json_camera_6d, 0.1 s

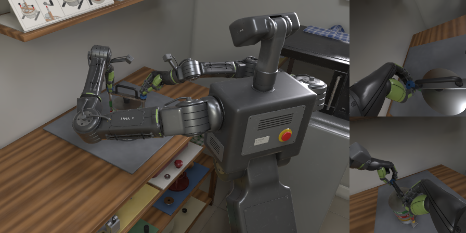R -122 -100 1386, -70 69 17, -35 -54 76, 0, tips 16 41 124, 24 50 125, 6 46 122, -10 42 61, -21 41 55. L -270 -118 1433, -5 83 56, 12 56 -82, 16, tips 20 -32 124, 25 -64 125, 6 -62 124, -10 -40 60, -21 -40 55. Base. Camera 933, 5 -83 -56
{"right": {"position": [-0.122, -0.100, 1.386], "rotation": [-0.617, -0.476, -0.626, -0.354, -0.543, 0.762], "gripper": 0.000, "thumb": [0.016, 0.041, 0.124], "index": [0.024, 0.050, 0.125], "middle": [0.006, 0.046, 0.122], "ring": [-0.010, 0.042, 0.061], "little": [-0.021, 0.041, 0.055]}, "left": {"position": [-0.270, -0.118, 1.433], "rotation": [0.992, -0.027, 0.124, 0.118, 0.564, -0.818], "gripper": 0.016, "thumb": [0.020, -0.032, 0.124], "index": [0.025, -0.064, 0.125], "middle": [0.006, -0.062, 0.124], "ring": [-0.010, -0.040, 0.060], "little": [-0.021, -0.040, 0.055]}, "base": [0.000, 0.000, 0.000]}

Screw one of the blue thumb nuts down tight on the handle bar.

{"right": {"position": [-0.122, -0.093, 1.390], "rotation": [-0.625, -0.473, -0.621, -0.353, -0.538, 0.765], "gripper": 0.000, "thumb": [0.017, 0.044, 0.122], "index": [0.023, 0.048, 0.124], "middle": [0.006, 0.049, 0.124], "ring": [-0.010, 0.042, 0.061], "little": [-0.021, 0.041, 0.055]}, "left": {"position": [-0.269, -0.118, 1.434], "rotation": [0.998, 0.056, -0.002, -0.033, 0.561, -0.827], "gripper": 0.001, "thumb": [0.017, -0.064, 0.109], "index": [0.021, -0.045, 0.118], "middle": [0.006, -0.049, 0.119], "ring": [-0.010, -0.040, 0.058], "little": [-0.021, -0.040, 0.054]}, "base": [0.000, 0.000, 0.000]}
